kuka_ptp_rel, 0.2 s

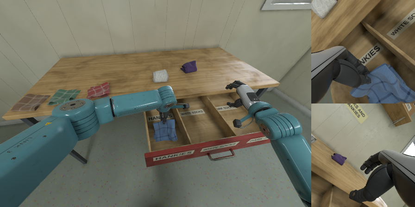R joints 17 37 3 121 14 -40 26, 609 -348 882, 71 0 -70, 70 0 71, 59, tips 15 10 124, 21 84 125, 4 84 125. L joints 87 0 -88 70 51 -82 82, 575 -45 735, -24 -5 -97, -95 -17 25, 0, tips 14 -37 125, 21 -50 126, 6 -52 126. Torso joints 174. Base. Head 0 45. Camera 210 0 1228, 71 0 -71, 0 -100 0

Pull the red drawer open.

R: GRIP(59.9)
L: PTP_REL {A1 -0.62, A2 -0.39, A3 -0.67, A4 -1.88, A5 -1.50, A6 1.82, A7 -0.40}
